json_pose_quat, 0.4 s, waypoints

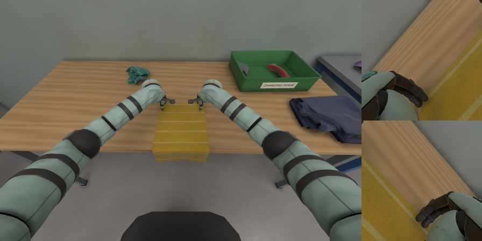R 664 -101 21, 0 0 -100, 100 3 0, 34, tips 13 16 104, 18 62 105, 3 63 105. L 665 92 20, 0 0 -100, -100 4 0, 34, tips 12 -16 104, 18 -62 106, 3 -63 105. Base. Head 0 43. Camera 154 0 541, 62 0 -79, 0 -100 0
{"right": {"position": [0.664, -0.101, 0.021], "rotation": [0.000, 0.696, 0.718, 0.002], "gripper": 0.034, "thumb": [0.013, 0.016, 0.104], "index": [0.018, 0.062, 0.105], "middle": [0.003, 0.063, 0.105]}, "left": {"position": [0.665, 0.092, 0.020], "rotation": [0.001, 0.693, -0.721, 0.001], "gripper": 0.034, "thumb": [0.012, -0.016, 0.104], "index": [0.018, -0.062, 0.106], "middle": [0.003, -0.063, 0.105]}, "base": [0.000, 0.000, 0.000], "head": [-0.001, 0.752]}

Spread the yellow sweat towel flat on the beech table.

{"right": {"position": [0.665, -0.101, 0.007], "index": [0.018, 0.063, 0.105], "middle": [0.003, 0.063, 0.106]}, "left": {"position": [0.665, 0.092, 0.013], "rotation": [-0.002, 0.693, -0.721, -0.002], "middle": [0.004, -0.063, 0.105]}}
